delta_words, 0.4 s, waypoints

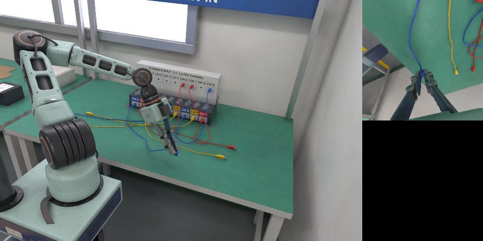R 3 594 814, 42 87 -27, 53 0 85, 11. Base. Camera 674, 3 50 86, 100 -6 0

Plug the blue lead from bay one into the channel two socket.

R left 53 up 47 away 119 ccw 26 close 11 B500500500
